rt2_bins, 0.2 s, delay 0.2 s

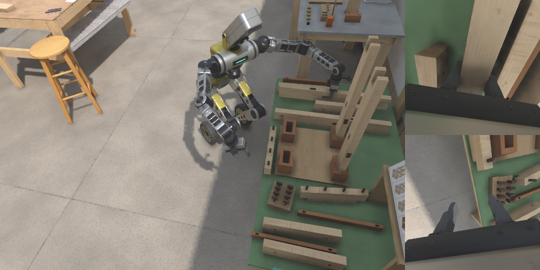R 623 -361 239, 21 35 -91, 65 65 39, 59. L 467 496 99, 0 0 -100, 66 -75 0, 38. Base. Camera 1371 -922 1459, -61 28 -74, 51 85 -10

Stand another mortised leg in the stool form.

0 128 128 128 128 128 128 118 125 116 160 137 114 128 254 128 128 128
